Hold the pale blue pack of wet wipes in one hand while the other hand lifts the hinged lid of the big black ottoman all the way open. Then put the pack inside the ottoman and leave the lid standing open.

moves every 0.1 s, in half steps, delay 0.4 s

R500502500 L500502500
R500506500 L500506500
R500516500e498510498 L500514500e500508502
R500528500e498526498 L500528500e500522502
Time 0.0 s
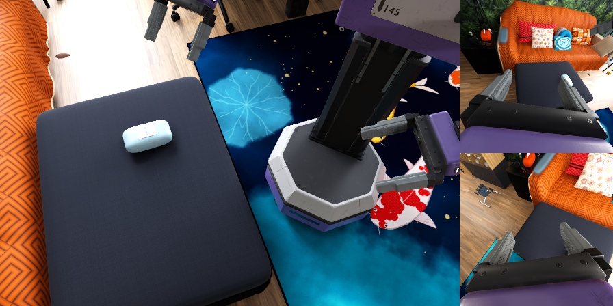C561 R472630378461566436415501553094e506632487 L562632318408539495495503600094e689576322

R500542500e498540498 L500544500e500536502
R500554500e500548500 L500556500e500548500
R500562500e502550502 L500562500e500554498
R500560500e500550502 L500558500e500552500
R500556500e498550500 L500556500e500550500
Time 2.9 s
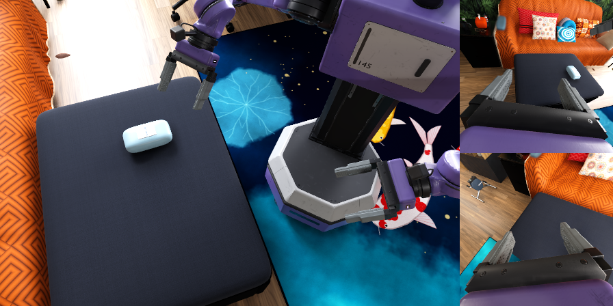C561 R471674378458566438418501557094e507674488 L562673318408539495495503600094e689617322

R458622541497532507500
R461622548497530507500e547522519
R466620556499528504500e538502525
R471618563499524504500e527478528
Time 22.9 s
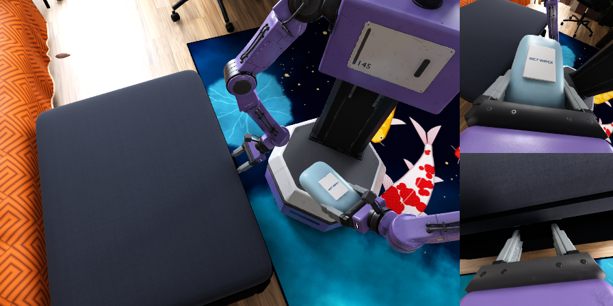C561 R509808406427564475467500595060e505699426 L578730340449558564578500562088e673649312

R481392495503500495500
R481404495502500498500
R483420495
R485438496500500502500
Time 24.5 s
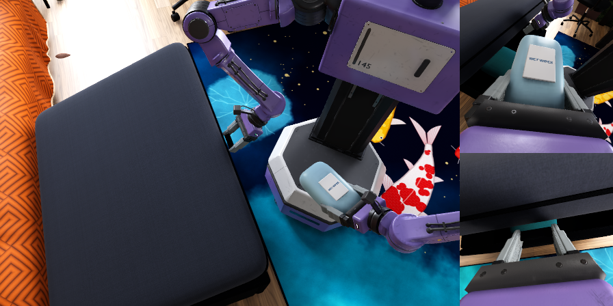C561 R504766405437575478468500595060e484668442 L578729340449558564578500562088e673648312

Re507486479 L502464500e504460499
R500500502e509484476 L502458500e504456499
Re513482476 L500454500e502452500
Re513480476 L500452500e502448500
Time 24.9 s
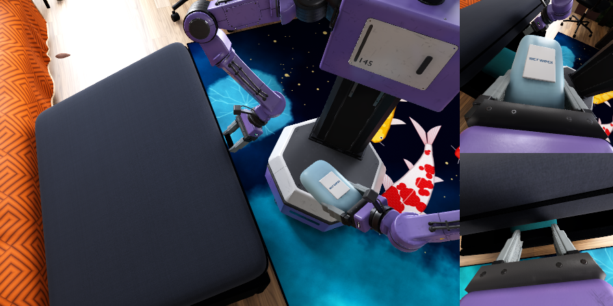C561 R504766405437574478468500595060e485666440 L578726340449558564578500562088e673645312

Re513480480 L500450500e502446500
Re513480482 L500448502e504446499
Re514478484 L500446502e504446501
Re516478483 L502448500e504446501
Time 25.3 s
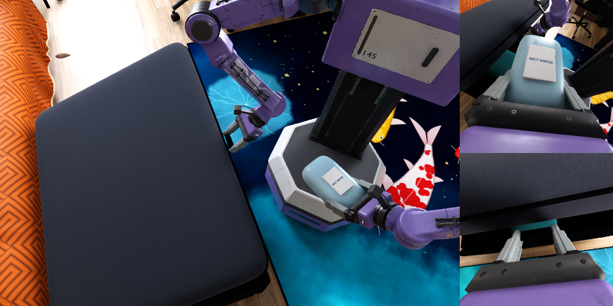C561 R504766405436574478468500595060e487664436 L578718340449558564578500562088e673637312

Re516478485 L502450500e504446499
Re516478487 L500452500e502448500
R500496502e517478489 L500454500e502450500
Re519478489 L500458500e500454500
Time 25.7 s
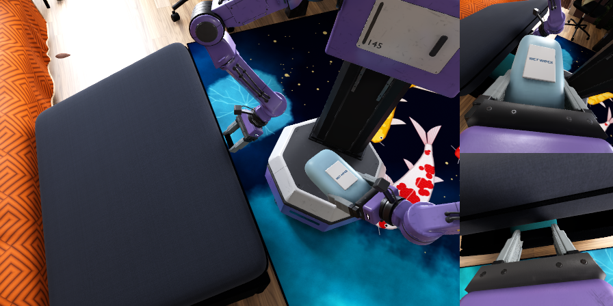C561 R504767405436574478468500595060e490661433 L578709340449558564578500562088e674628312

Re517478491 L500464500e502458500
Re515482492 L500470500e502466500
Re509486495 L500476502e502472500
L500482502
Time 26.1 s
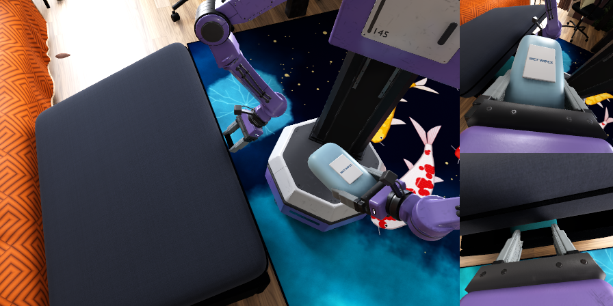C561 R504766405436574478468500595060e493658430 L578701340449558564578500562088e674619312

R500496502e502490500 L502488502e502484500
L502494500e500494500
hold
hold
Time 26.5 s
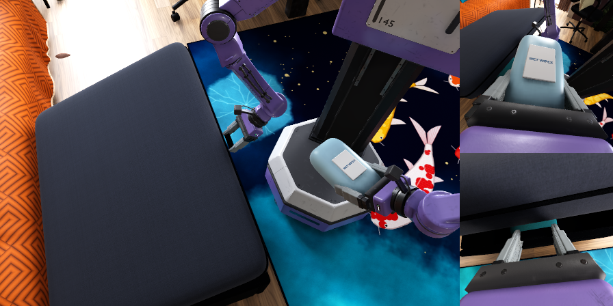C561 R504766404436574478468500595060e496656429 L578695340449558564578500562088e673614312

hold
R496486501
R492472499
R486448498
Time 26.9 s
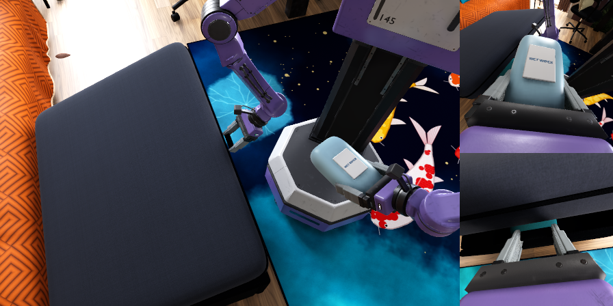C561 R504766404436574478468500595060e496655429 L578695340449558564578500562088e673614312

R479430495
R471408492
R464394489
R455384487
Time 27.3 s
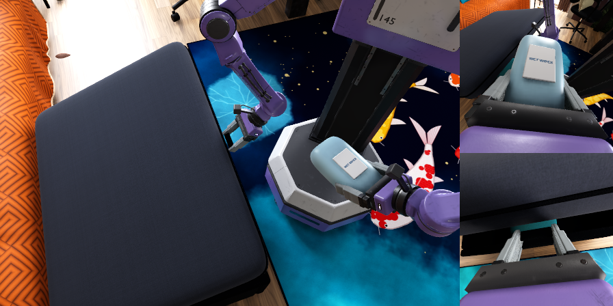C561 R503764404437575479468500595060e494652430 L578694340449558564578500562088e674614312

R449378485
R445378482
R440378481
R436380479
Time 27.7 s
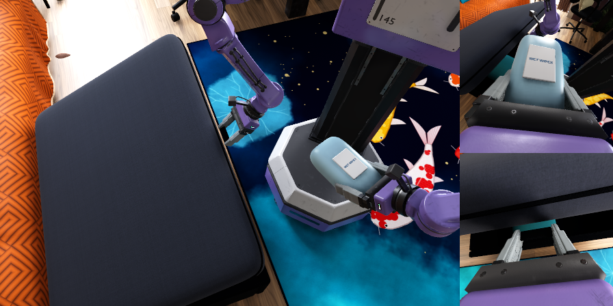C561 R498748403437575479468500595060e486639437 L578694340449558564578500562088e674614312

R432382478
R428384477
R425386475499500506500
R421390474499500504500
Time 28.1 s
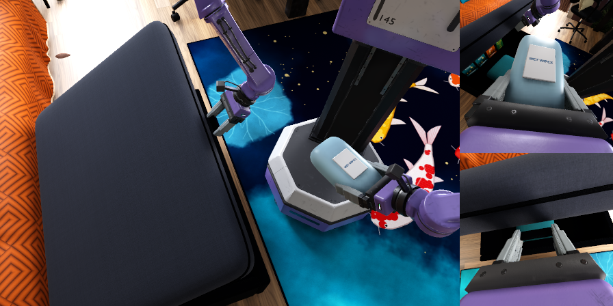C561 R488728399437575479468500595060e483623454 L578694340449558564578500562088e674614312

R417392472
R412392469499500504500e525486545
R408396467
R404398466499502504500
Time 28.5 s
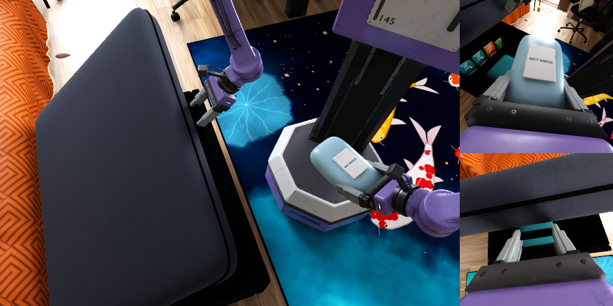C561 R477708395438575479467500594060e489616472 L578694340449558564578500562088e674614312

R402402466499500504500
R398406465
R395410463499500504500 L500500500
R391412462499500504500
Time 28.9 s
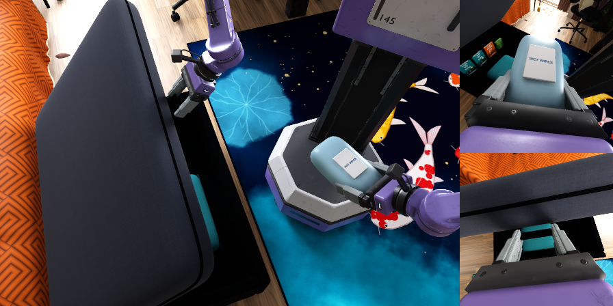C561 R462691391438576479467500594060e493614478 L578694340449558564578500562088e673614312

R389416460499500504500
R389422460
R393430462501500504500
R402440466
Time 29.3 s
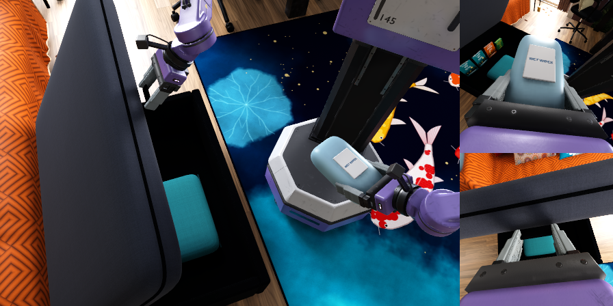C561 R446676385439577479468500595060e491614476 L578694340449558564578500562088e673614312

R417452470499500504500
R436464477
R453476483499500504500
R472484488
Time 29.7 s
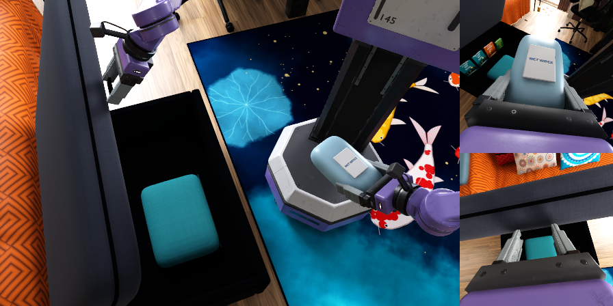C561 R427663379440577480468500595060e487613468 L578694340449558564578500562088e673614312

hold
hold
hold
hold
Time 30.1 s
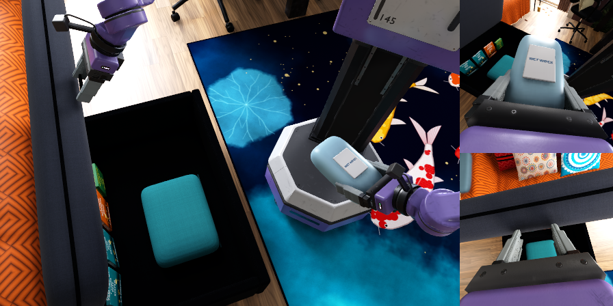C561 R417657375440578480468500595060e485612462 L578694340449558564578500562088e674614312

R497498496
R495496495
R491494493
R489494494
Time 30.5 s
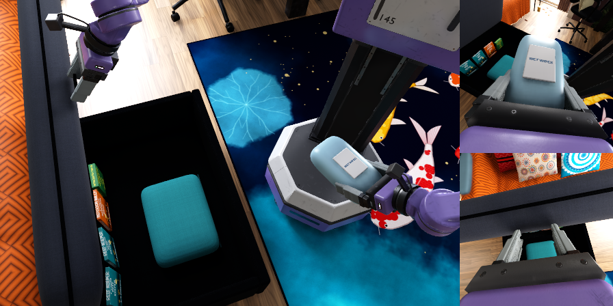C561 R416657375440578480468500595060e485612462 L578694340449558564578500562088e674614312

R502496500500500500500
R502498500500500502500
hold
R502498498
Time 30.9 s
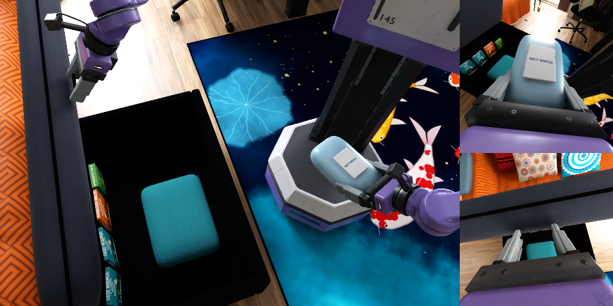C561 R415657375440578480468500595060e484612461 L578694340449558564578500562088e673614312

hold
hold
R502496500500500500500
hold
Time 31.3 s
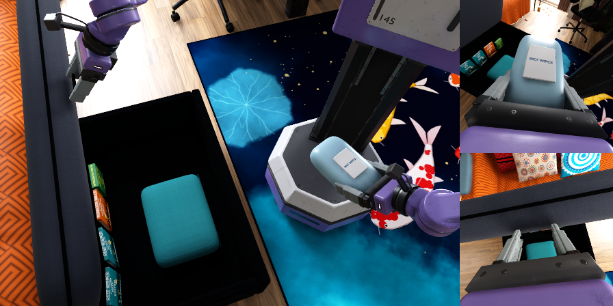C561 R415657375440578480468500595060e485612461 L578694340449558564578500562088e674614312

hold
hold
hold
R502502500500500500534
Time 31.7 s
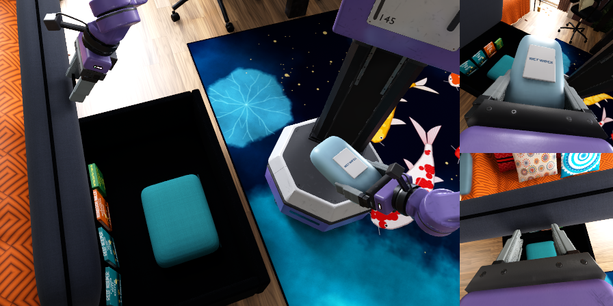C561 R415657375440578480468500595060e485612462 L578694340449558564578500562088e673614312

hold
R502502500
hold
R509504503500500502500
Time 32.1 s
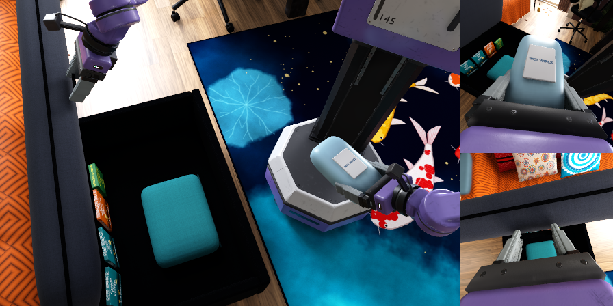C561 R415656375440578480468500595062e485612461 L578694340449558564578500562088e673614312

R528504508499498504500
R552504512499496506500
R579502516497492507500
R597504514497486507500
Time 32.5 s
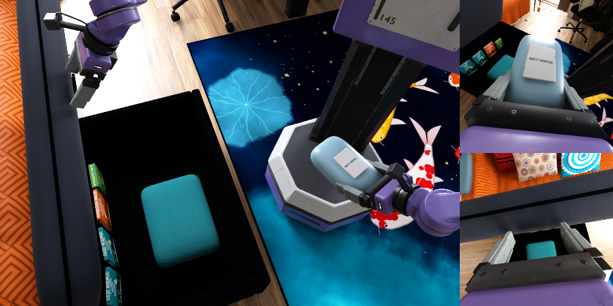C561 R415656374440578480468500595094e485612462 L578694340449558564578500562088e673614312

R608510506495476507500
R611516497493468509500
R606522490494464511500
R599524485494462513500
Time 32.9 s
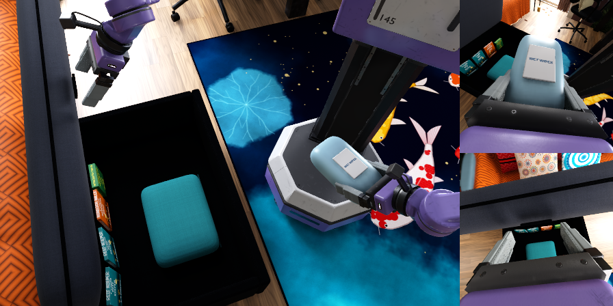C561 R425657377438575477465500594094e488613470 L578694340449558564578500562088e673614312

R591524484494464511500
R578520484493466509500
R565516488495472509500
R545512491495480507500
